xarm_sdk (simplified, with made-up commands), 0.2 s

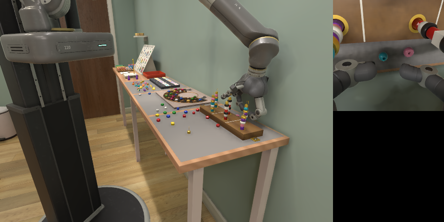R 593 426 836, -12 23 -97, -75 62 24, 29, tips 0 -28 158, 30 125 157, 0 25 160, -30 125 157. Base. Camera 693 -368 1138, -49 79 -36, 86 52 -3
arm.set_servo_cartesian([593.1, 425.6, 836.5, 165.9, 5.6, -131.2])
arm.set_gripper_position(161)
arm.move_thumb(0.0, -27.6, 157.9)
arm.move_index(30.3, 124.7, 157.0)
arm.move_middle(0.0, 24.6, 160.0)
arm.move_ring(-30.3, 125.0, 156.7)
base.move(0.0, 0.0, 0.0)

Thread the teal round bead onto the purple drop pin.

arm.set_servo_cartesian([593.2, 425.8, 829.3, 166.0, 5.9, -131.1])
arm.set_gripper_position(163)
arm.move_thumb(0.0, -27.8, 157.9)
arm.move_index(30.3, 125.2, 156.3)
arm.move_middle(0.0, 24.4, 159.9)
arm.move_ring(-30.3, 125.3, 156.9)
